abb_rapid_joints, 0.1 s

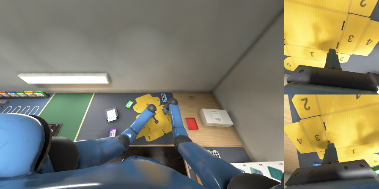R joints -6 22 65 3 -80 -28, 585 -146 70, 11 7 -99, -56 83 0, 0. L joints -28 16 74 -6 -86 63, 502 16 69, 10 7 -99, -56 83 0, 0. Torso joints 805. Base. Camera 106 12 925, 62 10 -78, 16 -99 0
T_ROB_R: MoveAbsJ [-6.4,21.8,65.1,3.3,-80.4,-28.2], vmax, fine, tool0;
T_ROB_R: g_MoveTo 0.0;
T_ROB_L: MoveAbsJ [-28.4,15.9,73.7,-6.4,-86.3,62.6], vmax, fine, tool0;
T_ROB_L: g_MoveTo 0.0;
Set_torso [805.1];
Set_base [0.0,0.0,0.0];

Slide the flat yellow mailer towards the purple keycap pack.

T_ROB_R: MoveAbsJ [-6.3,21.8,65.0,3.4,-80.4,-28.3], vmax, fine, tool0;
T_ROB_L: MoveAbsJ [-28.5,16.1,73.4,-6.6,-86.4,63.3], vmax, fine, tool0;
T_ROB_L: g_MoveTo 0.4;
Set_base [-0.1,0.1,0.0];
